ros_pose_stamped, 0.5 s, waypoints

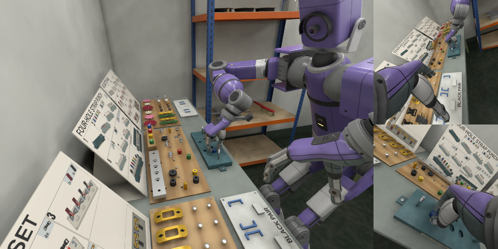R 457 -72 29, 1 0 -100, 100 2 1, 5, tips 15 32 124, 16 60 125, 7 44 63, -11 42 56. L 411 315 186, 0 -1 -100, -59 81 -1, 96, tips 15 12 123, 21 -106 124, 4 -106 125, -13 -107 122. Base. Camera 696 554 478, -18 -88 -45, -98 21 -3
right_pose: {position: {x: 0.4568, y: -0.0722, z: 0.0289}, orientation: {x: 0.701, y: 0.713, z: 0.001, w: 0.003}}
right_gripper: {position: 0.0047}
right_thumb: {thumb_x: 0.0149, thumb_y: 0.0324, thumb_z: 0.1242}
right_index: {index_x: 0.0155, index_y: 0.0602, index_z: 0.1254}
right_middle: {middle_x: 0.0065, middle_y: 0.0442, middle_z: 0.0629}
right_ring: {ring_x: -0.0107, ring_y: 0.0422, ring_z: 0.0563}
left_pose: {position: {x: 0.4111, y: 0.3148, z: 0.1857}, orientation: {x: -0.310, y: 0.951, z: -0.004, w: 0.001}}
left_gripper: {position: 0.0960}
left_thumb: {thumb_x: 0.0150, thumb_y: 0.0120, thumb_z: 0.1231}
left_index: {index_x: 0.0211, index_y: -0.1057, index_z: 0.1242}
left_middle: {middle_x: 0.0040, middle_y: -0.1062, middle_z: 0.1253}
left_ring: {ring_x: -0.0126, ring_y: -0.1069, ring_z: 0.1215}
base: {forward: 0.0000, left: 0.0000, turn_left: 0.000}

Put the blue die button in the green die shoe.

right_pose: {position: {x: 0.4570, y: -0.0720, z: 0.0281}, orientation: {x: 0.701, y: 0.713, z: 0.000, w: 0.002}}
right_gripper: {position: 0.0069}
right_thumb: {thumb_x: 0.0148, thumb_y: 0.0301, thumb_z: 0.1242}
right_index: {index_x: 0.0155, index_y: 0.0612, index_z: 0.1253}
right_middle: {middle_x: 0.0065, middle_y: 0.0443, middle_z: 0.0629}
right_ring: {ring_x: -0.0107, ring_y: 0.0417, ring_z: 0.0564}
left_pose: {position: {x: 0.4113, y: 0.3148, z: 0.1856}, orientation: {x: -0.310, y: 0.951, z: -0.004, w: 0.001}}
base: {forward: 0.0001, left: -0.0003, turn_left: 0.000}
